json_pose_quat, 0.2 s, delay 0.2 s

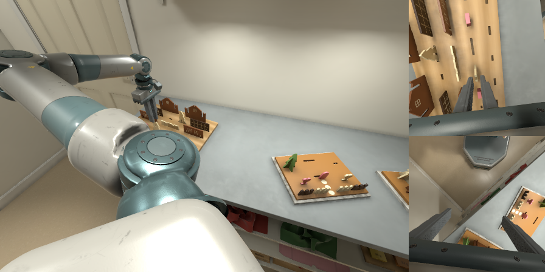R 601 -25 300, 0 0 -100, 0 100 0, 128. L 86 788 105, 0 0 -100, -74 -68 0, 18. Base. Head 69 43. Camera 83 80 605, 26 68 -68, 93 -36 0
{"right": {"position": [0.601, -0.025, 0.300], "rotation": [0.001, -0.001, -1.000, 0.000], "gripper": 0.128}, "left": {"position": [0.086, 0.788, 0.105], "rotation": [0.000, -0.915, 0.403, 0.000], "gripper": 0.018}, "base": [0.000, 0.000, 0.000], "head": [1.205, 0.751]}

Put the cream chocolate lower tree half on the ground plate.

{"right": {"rotation": [0.000, -0.001, -1.000, 0.000]}, "left": {"position": [0.087, 0.789, 0.067], "rotation": [0.001, -0.915, 0.403, 0.000]}}
